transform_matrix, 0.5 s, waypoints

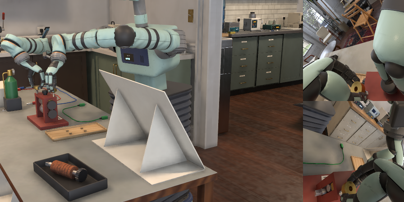R 585 -106 153, 0 0 -100, -41 91 0, 21, tips 13 21 104, 18 55 105, 3 54 105. L 580 -1 156, 0 0 -100, -83 -55 0, 21, tips 14 -21 105, 17 -54 105, 3 -55 106. Base. Camera 1456 1317 496, -73 -64 -25, -66 75 0
right matrix: -0.911 -0.411 0.000 0.585 -0.411 0.911 -0.003 -0.106 0.002 -0.003 -1.000 0.153; gripper: 0.021; thumb: 0.013 0.021 0.104; index: 0.018 0.055 0.105; middle: 0.003 0.054 0.105
left matrix: 0.552 -0.834 -0.001 0.580 -0.834 -0.552 -0.004 -0.001 0.003 0.003 -1.000 0.156; gripper: 0.021; thumb: 0.014 -0.021 0.105; index: 0.017 -0.054 0.105; middle: 0.003 -0.055 0.106
base: 0.000 0.000 0.000

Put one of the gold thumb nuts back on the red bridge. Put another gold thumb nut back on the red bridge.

right matrix: -0.912 -0.411 -0.001 0.585 -0.411 0.912 -0.003 -0.106 0.002 -0.003 -1.000 0.144; gripper: 0.006; thumb: 0.013 0.033 0.101; index: 0.017 0.047 0.103; middle: 0.004 0.051 0.104
left matrix: 0.552 -0.834 -0.001 0.580 -0.834 -0.552 -0.004 -0.002 0.003 0.003 -1.000 0.146; gripper: 0.006; thumb: 0.013 -0.030 0.102; index: 0.017 -0.048 0.104; middle: 0.004 -0.051 0.104
